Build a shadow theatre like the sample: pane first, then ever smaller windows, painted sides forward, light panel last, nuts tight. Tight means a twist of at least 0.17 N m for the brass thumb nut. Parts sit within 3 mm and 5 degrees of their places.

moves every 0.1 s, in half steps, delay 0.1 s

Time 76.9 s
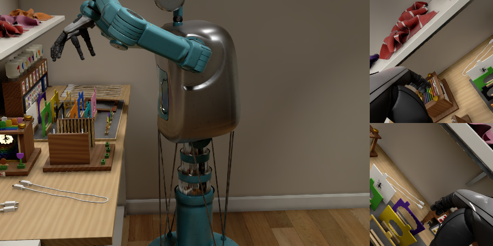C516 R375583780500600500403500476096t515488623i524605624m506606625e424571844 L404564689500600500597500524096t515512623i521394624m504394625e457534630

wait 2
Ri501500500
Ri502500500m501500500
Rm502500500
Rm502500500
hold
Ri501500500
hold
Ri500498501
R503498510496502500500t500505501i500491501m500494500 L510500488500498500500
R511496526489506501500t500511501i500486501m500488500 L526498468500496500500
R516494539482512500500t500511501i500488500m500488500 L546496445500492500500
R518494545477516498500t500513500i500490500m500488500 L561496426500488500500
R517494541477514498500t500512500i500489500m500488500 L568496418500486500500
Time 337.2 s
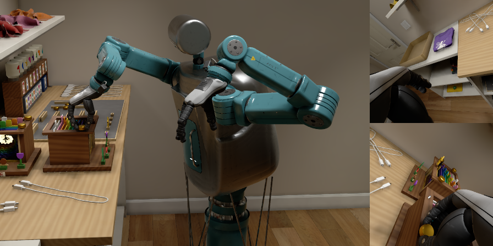C516 R418613633500600500404500530017t515532624i524563625m506564625e437564699 L508590551500600500573500569096t515512623i521394624m504394625e589579570

Rt502510497m500495498
R500498500500500500500t502509498i499496499m500496498
Rt502508498i499497499
R500498500500498500500t501505499i500498499m500498499
R500500500500494500500t500501500i500499500m500499500
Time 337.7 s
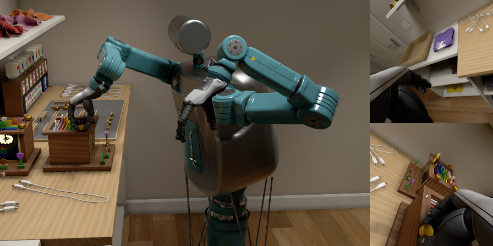C516 R418613633500600500405500530018t515531624i523564625m506564625e437564699 L508590552500600500573500569096t515512623i521394624m504394625e589579570

R500500500500478500500t500499500i500501500m500501500e492492520
R498500501500442500500t500499500i500501500m500501500
R499500503500410500500t500498500i500502500m500502500
R499502503499398498500i500502500m500502500e457512587
R500500500499396498500t500498499i500502500
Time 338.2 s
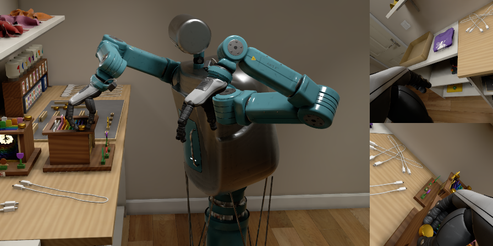C516 R418613634500600500404500473023t515528624i524566625m506566625e430564713 L508590552500600500573500569096t515512623i521394624m504394625e589579570

R500500500500396500500i500501500
R501500502500396500500t500503500i500496500m500496500e471540567
R498500501499396498500t500506499i500498499m500498499
R497500499497428499500t500499501i500499500m500499500
R500500500500504500500t500499500m500499500
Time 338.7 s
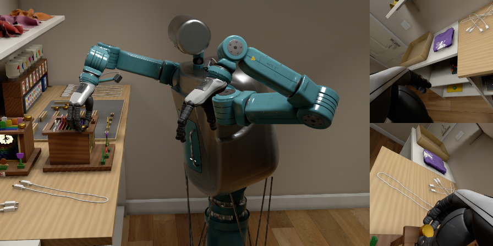C516 R417613634500600500459500409021t516529624i524565625m506565625e424574728 L508590552500600500573500569096t515512623i521394624m504394625e589579570

R502500499502570499500t500509498i499496499m500496499e516460474
R504500498500600500500t501517495i499492498m500492497
R500500500500606500500t501519494i499490497m499491496
R499500498500608500500t502518494m499491496e538462417
R499498498501608502500t502511496i499494498m500494498
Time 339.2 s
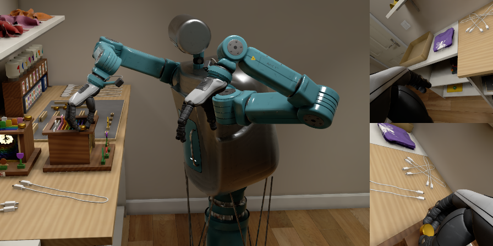C516 R418613633501600500405501468016t515532623i524563625m506563624e430564715 L508590552500600500573500569096t515512623i521394624m504394625e589579570

R500498500501608502500t500503499i499500500m501500500
R500498500501580502500t500499500i500502500m501502500
R500498500501502502500t500499500i500502500m500502500e504496498
R499498503500430500500t500499500i500502500m500502500e471496562
R499500503499398498500m500501500
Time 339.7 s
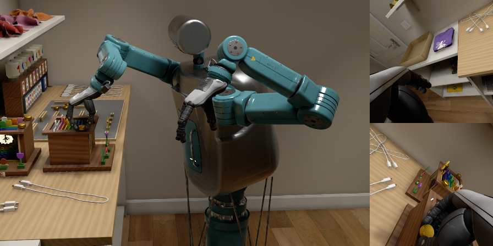C516 R418613633500600500400500497021t515530624i524566625m507566625e433563707 L508590551500600500573500569096t515512623i521394624m504394625e589579570

R501502502499392498500e459518591
R500500500500392500500i500499500
R498500501498392501500t500498501i500498501m500497501
R498500501497394499500i500497501m500496501
R498500501497414499500t501500500i500501500m500501500
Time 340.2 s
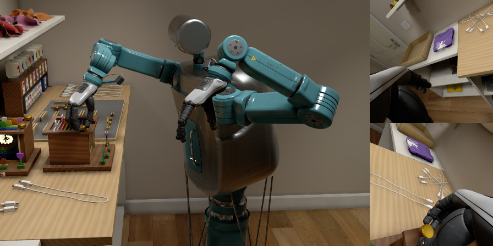C516 R418613634500600501447501415022t515528624i524565626m507565626e424572727 L508590552500600500573500569096t515512623i521394624m504394625e589579570

R500500500499488498500t501513497i499496498m499496498e499500507
R504500498500562500500t502522493i498491497m499492496
R504498498501598502500t502522493i499490497m499490496
R501498497498606501500t503518494
R499498498498608501500t504517495m500491497e537460423
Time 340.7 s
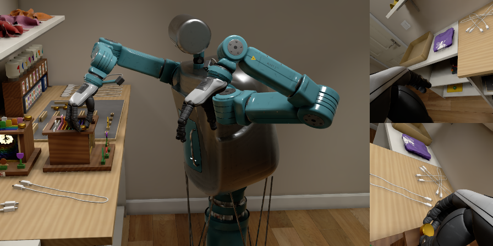C516 R418613634501600500411501455016t514532624i524563625m506564624e428566720 L508590552500600500573500569096t515512623i521394624m504394625e589579570

R499498498501608502500t503512496i499494498m500494498
R499498498501608502500t501504499i499498500m500498500
R499498498501594502500t500500499i499501500m500501500
R500498500501520502500t500499500i500502500m500502500
R500498500500442500500t500499500i500503500m500503500e478494549
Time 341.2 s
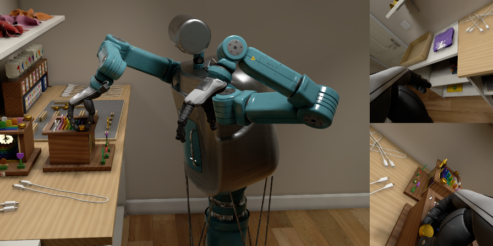C516 R418613633500600500400500509020t513530624i524565625m506566625e435563702 L508590551500600500573500569096t515512623i521394624m504394625e589579570

R499498503499402498500
R499500503500394500500i500501500
R500502500500392500500i500499500m500499500e462528584
R500500500500394500500t502502500m501498500
R498498501499396498500t502500500i500501500m501501500
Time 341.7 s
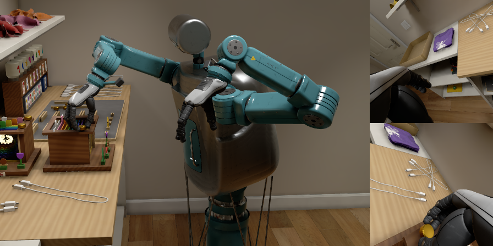C516 R418613634500600501429501430021t514529624i524565625m506566625e426567724 L508590552500600500573500569096t515512623i521394624m504394625e589579570

R498500501497406499500t502506499i499499500m500498499
R497502499498472501500t502515496i499495499m500494498
R500502500500550500500t502523492i498490497m499490496e511470483
R502500499500594500500t502523491i499490497m500491496
R501498497500606500500t502521492i499490497m500491497
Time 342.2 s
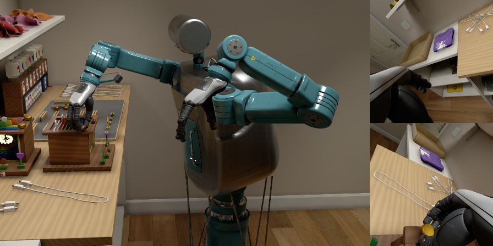C516 R418613634501600500424501435016t515533623i524564625m506564624e426568725 L509590552500600500573500569096t515512623i521394624m504394625e589579570

R498498496501608502500t503519493e538456420
R498498496501610502500t503518494i498491497m499492497
R499498498501610502500t503516495i498493498
R497498499501606502500t503515496m500494498
R500498500502574504500t503514496i499494499m500495498e538498433
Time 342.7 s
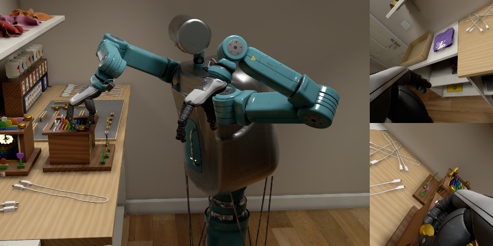C516 R418613633501600500401502517017t514532624i523564625m506564624e435563702 L508590552500600500573500569096t515512623i521394624m504394625e589579570

Rt503513496i499495499
R499498503501506502500t503511497m500496499
Rt503506498i500497499m500497499
Rt501506498m500498499
R498500501500496500500t500503499i500499499m500499499
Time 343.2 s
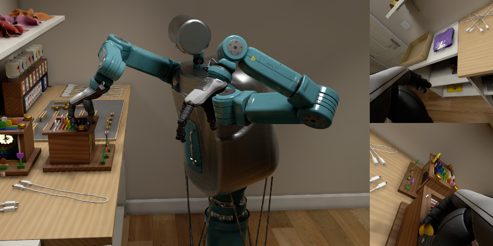C516 R418613633500600500405500530018t516532624i524565625m506564625e438562699 L508590551500600500573500569096t515512623i521394624m504394625e589579570

R500500500500490500500t499501500i499500500m500501500
R498500501500460500500t499500500i499501500
R498500501500424500500t500499500i500502500m500502500
R499500503500402500500t500499500i500502500m500502500e459502586
R501500502499396498500m500502500
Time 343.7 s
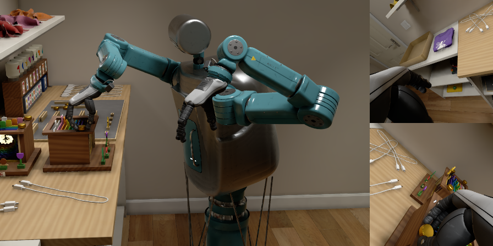C516 R418613634500600501404500473023t516529624i523567625m506567625e432562711 L508590552500600500573500569096t515512623i521394624m504394625e589579570

R500500500499394498500t499499499i500499500m499500500
R500500500499394498500t499501500i500500501m500500501e465542576
R498500501498396501500t499502500i500497500m501496500
R500500500498402501500i500496500m501496500
R499500498497464499500t500504499i500497499m500498499e494514514
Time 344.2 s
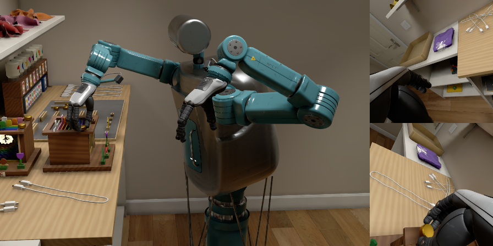C516 R418613634500600500457500410020t515530624i523565625m507565625e424573728 L508590552500600500573500569096t515512623i521394624m504394625e589579570

R499500498499542498500t501511497i500495499m500496498
R502498499502590499500t502517494i499494498m500494497
R502500499500604500500t502516495
R499500498501608502500i499494498m499493497e537456423
R499498498501608502500t502513496m499493498
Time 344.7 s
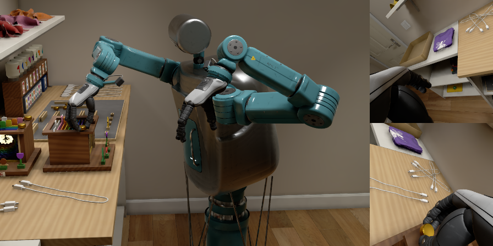C516 R418614634501600500409501458017t515532624i523563625m507564624e429564717 L508590552500600500573500569096t515512623i521394624m504394625e589579570

R499498498501608502500t501506498i500498499m500497499
R499498498501604502500t500500499i500501500m501500500e537516409
R500498500501544502500t500499500m501502500
R501500502500460500500t500499500i500502500m500502500
R499498503498408501500
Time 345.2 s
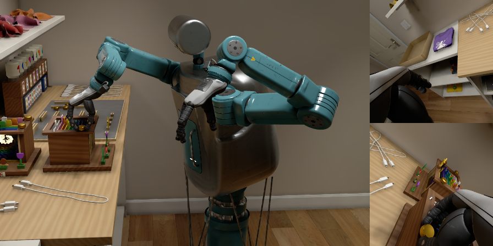C516 R418613633500600500400500506021t514529624i524565625m507566625e433564705 L508590551500600500573500569096t515512623i521394624m504394625e589579570

R499500503500394500500m500501500e459514591
R500500500500392500500m500500499
R500502500500392500500t501499501i500501501m500500501
R498502501499392498500i500497501m500497501e472546564
R498500501499394498500
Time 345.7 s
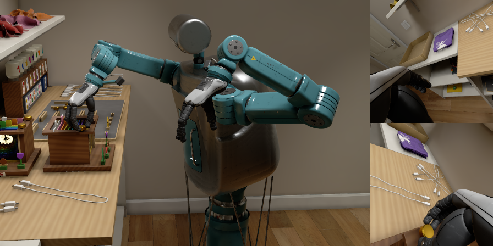C516 R418613634500600501439501421023t515528624i524566625m507566625e425572725 L508590552500600500573500569096t515512623i521394624m504394625e589579570

R500498500497454499500t500503500i500499500m500499500
R500500500498538501500t501514496i499495498m499495498
R504500500500590500500t502521494i498492497m499492497e521448462
R502500499500606500500t501512496i499494498m500496498
R499498498500608500500t503511497i499493498m500495498
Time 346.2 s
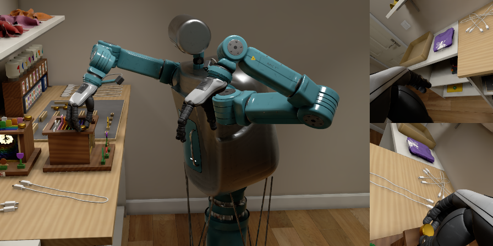C516 R418614634501600500419501442017t514532624i524564625m506564625e427568721 L508590552500600500573500569096t515512623i521394624m504394625e589579570

R499498498501608502500t502509497i499494498
R499498498501606502500t501505499i499498499m500498499e544480410
R502498499501604502500t500501500i500501500m500501500
R502498499501544502500t500500499i500502500m500502500
R500500500500460500500t500499500i500502500m500502500
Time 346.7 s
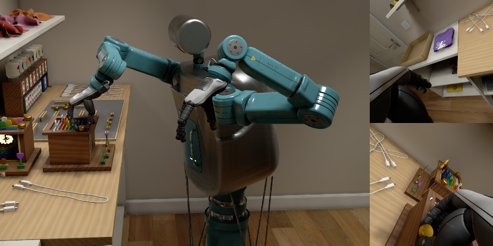C516 R418613633500600501402500519020t514531624i524566625m506565625e435564701 L508590551500600500573500569096t515512623i521394624m504394625e589579570

R499500503497408499500t500498500i500502500m500502500e461502581
R499500503498394501500i500502500
R500500500500392500500t500499500i500501500
R500500500500392500500t501501500m500499500e467536580
R498500501500392500500t501502500i500496500m500496500
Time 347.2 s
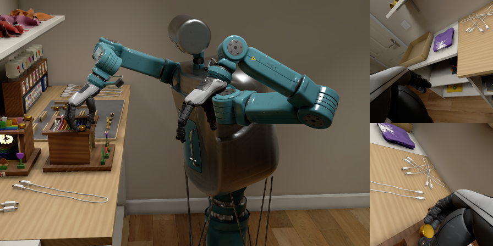C516 R418613634500600501425500434024t514529624i524568625m506567625e426569723 L508590552500600500573500569096t515512623i521394624m504394625e589579570

R498500501499396498500
R497500499497456499500m500501500
R500500500498538501500t501505499m500498499
R504500498500590500500t501514496i499496499m500495498e520452460
R502500499500606500500t502517495i499493498m500492497
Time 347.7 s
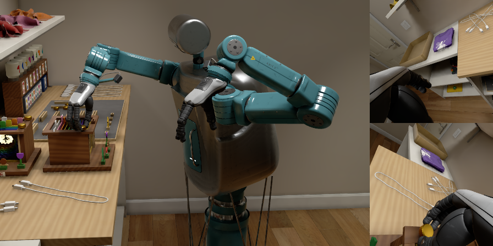C516 R418613634500600500432501427018t515531624i524564625m506565625e425570725 L508590552500600500573500569096t515512623i521394624m504394625e589579570

R500498500500608500500t502516495m500491497
R499498498501608502500i499493498e541466414
R499498498501608502500t502514496i499494498
R499498498501606502500t502512497i499495499m499493498
R500498500500574500500t502511497i499496499m499494498
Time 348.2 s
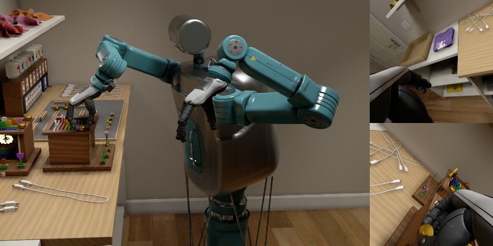C516 R418613633500600500401500517017t515532624i524563625m507564625e435564702 L508590552500600500573500569096t515512623i521394624m504394625e589579570

R500498500500532500500t502510497i499497499m499495498
R501498502t502508498i499498499m500496499
Rt501507498
hold
Rt500506498
hold
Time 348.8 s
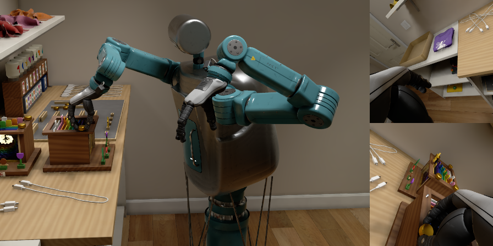C516 R418613633500600500405500530018t515532624i523564625m506564625e437564699 L508590552500600500573500569096t515512623i521394624m504394625e589579570

R500498500t500507498
Rt500508498
Rt500510498i499496499m500495498
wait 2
R500498500500496500500t500506498i500497499m500497498
R498498501500486500500t500501500i500499500m500499500
R498498501498452501500t500499500i500501500m500501500e480490544
R499498503500418500500t500499500i500502500m500502500
R499500503500400500500t500498500i500503500m500502500
